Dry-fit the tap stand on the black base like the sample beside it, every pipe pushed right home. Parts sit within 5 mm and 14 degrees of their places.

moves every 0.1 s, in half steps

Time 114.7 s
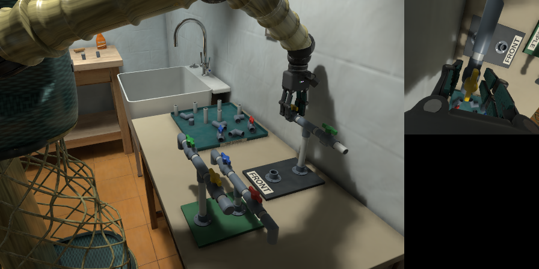C529 R581605488501600498406500465048e506496410

R483418519497490495500e484450500
R467426543494480490500e480442514
R450438565492474486487e480440528
R439458581492472486500e482448544
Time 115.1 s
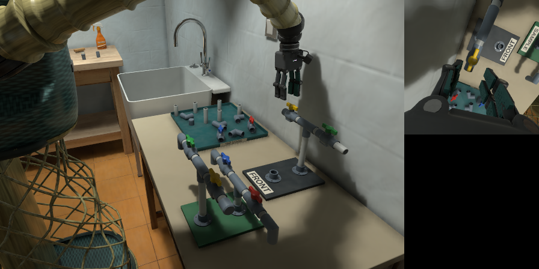C529 R574590496508600495412505453047e502484413

R435478586492472486500e484456551
R433496587494470485500e486464559
R434506588494470485500e486470567
R433512591494470485500e486478574
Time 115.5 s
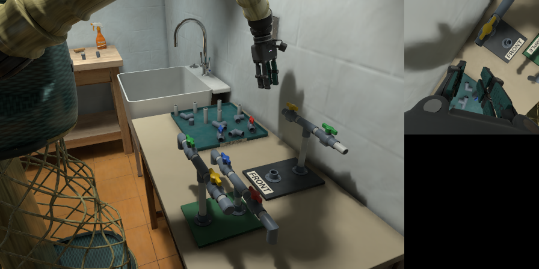C529 R560588515521598493425511434035e499475426

R431514592494472485500e484480579
R432522589494472485500e484484582
R433524587494470485500e483488585
R433528587494470485500e480494587
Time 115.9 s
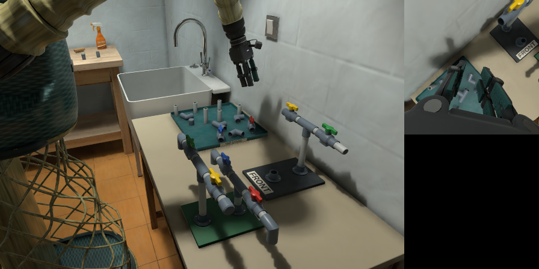C529 R546592534533594494443515419035e495472443

R433530587494472485500e477498590
R433532587494472485500e474500593
R435532586494470485500e472504594
R435534586494470485500e469510593
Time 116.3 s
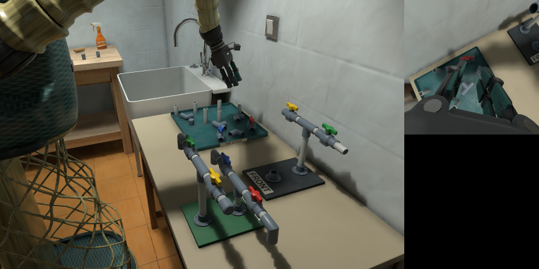C529 R532599553545589497463515408035e489472463

R436536585494470485500e467514594
R436538585494472485500e463518594
R436540585494472485500e460522594
R435542583493470484500e459528592
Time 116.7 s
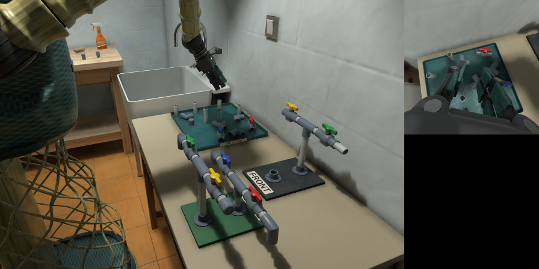C529 R518607571554584503485513402035e481476484

R437542582493470484500e463534583
R435546583494470485500e487560561
R437546582494470485500e515588537
R440548580494472485500e522602529
